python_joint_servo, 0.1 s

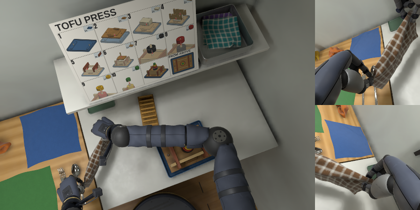R joints 76 17 -89 84 56 -53 36, 592 49 188, 0 0 -100, 78 62 0, 0, tips 16 39 123, 16 54 125, 7 44 66, -10 42 59, -21 41 53. L joints 35 52 -54 133 23 -91 82, 447 196 186, 3 -10 -99, -96 -29 0, 0, tips 15 -39 123, 16 -54 124, 7 -44 66, -10 -42 58, -21 -41 53. Torso joints 795. Base. Camera 350 -78 1180, 27 -12 -96, -38 -92 1
right.servo_j([1.319, 0.302, -1.561, 1.461, 0.976, -0.929, 0.631])
right.gripper.move(0.000)
right.move_thumb(0.016, 0.039, 0.123)
right.move_index(0.016, 0.054, 0.125)
right.move_middle(0.007, 0.044, 0.066)
right.move_ring(-0.010, 0.042, 0.059)
right.move_little(-0.021, 0.041, 0.053)
left.servo_j([0.614, 0.907, -0.950, 2.321, 0.409, -1.594, 1.429])
left.gripper.move(0.000)
left.move_thumb(0.015, -0.039, 0.123)
left.move_index(0.016, -0.054, 0.124)
left.move_middle(0.007, -0.044, 0.066)
left.move_ring(-0.010, -0.042, 0.058)
left.move_little(-0.021, -0.041, 0.053)
torso.move(0.795)
base.move(0.000, 0.000, 0.000)

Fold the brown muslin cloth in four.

right.servo_j([1.307, 0.293, -1.564, 1.437, 0.971, -0.915, 0.620])
right.move_thumb(0.016, 0.042, 0.122)
right.move_index(0.016, 0.051, 0.124)
right.move_ring(-0.010, 0.041, 0.059)
left.servo_j([0.608, 0.894, -0.970, 2.307, 0.380, -1.595, 1.446])
left.move_thumb(0.016, -0.042, 0.122)
left.move_index(0.017, -0.052, 0.123)
